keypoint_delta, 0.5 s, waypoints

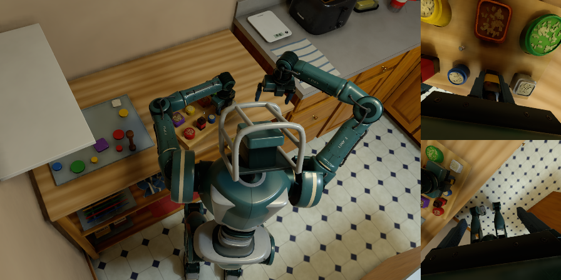R 342 1007 816, 0 100 1, 100 0 0, 110. L 170 1250 931, 1 100 1, 73 -1 69, 26. Base. Camera 1299, 8 85 52, 100 -10 0

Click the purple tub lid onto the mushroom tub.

R500500500 L500478500511500510489500490 B500500500
